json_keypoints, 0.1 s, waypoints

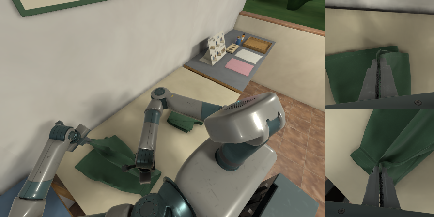R 278 147 126, 7 1 -100, 83 -55 5, 3. L 629 298 169, 31 -23 -92, 27 -91 31, 4. Base. Camera 58 263 955, 48 -45 -75, -64 -77 5
{"right": {"points": [270.1, 146.3, 245.2, 268.5, 153.9, 124.9, 287.9, 141.1, 126.1]}, "left": {"points": [592.0, 325.9, 279.9, 632.0, 287.3, 172.8, 625.5, 309.4, 165.2]}, "base": [0.0, 0.0, 0.000]}

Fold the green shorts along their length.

{"right": {"points": [264.0, 168.5, 226.2, 262.0, 173.9, 105.9, 280.9, 167.3, 107.0]}, "left": {"points": [584.2, 365.3, 249.4, 623.8, 322.5, 143.7, 617.0, 346.0, 134.9]}}
